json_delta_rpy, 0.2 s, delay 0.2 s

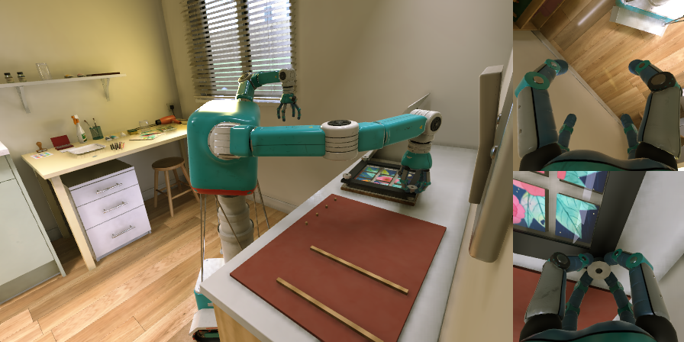R 632 -272 60, 0 1 -100, 40 -92 -1, 24, tips 0 -18 122, 19 0 122, 0 19 122, -18 0 123. L 299 379 184, 0 0 -100, -52 -85 0, 100, tips 0 56 123, 56 0 123, 0 -57 123, -58 0 123. Base. Camera 178 -1037 472, -5 92 -38, 100 2 -8

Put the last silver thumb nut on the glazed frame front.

{"right": {"position": {"x": 0.0, "y": 0.2, "z": 1.9}, "grip": 0.26, "thumb": {"thumb_x": 0.0, "thumb_y": -3.1, "thumb_z": 0.2}, "index": {"index_x": 3.2, "index_y": 0.0, "index_z": 0.2}, "middle": {"middle_x": 0.0, "middle_y": 3.7, "middle_z": 0.4}, "ring": {"ring_x": -3.6, "ring_y": 0.0, "ring_z": 0.3}}, "left": {"position": {"x": 33.6, "y": -40.6, "z": -9.3}, "rotation": {"roll": -0.1, "pitch": -0.2, "yaw": 7.0}, "grip": 0.61, "thumb": {"thumb_x": 0.0, "thumb_y": -3.4, "thumb_z": 0.0}, "index": {"index_x": -5.8, "index_y": 0.0, "index_z": 0.0}, "middle": {"middle_x": 0.0, "middle_y": 6.0, "middle_z": 0.0}, "ring": {"ring_x": 5.5, "ring_y": 0.0, "ring_z": 0.0}}, "base": {"forward": 0.1, "left": 0.0, "turn_left": 0.0}}
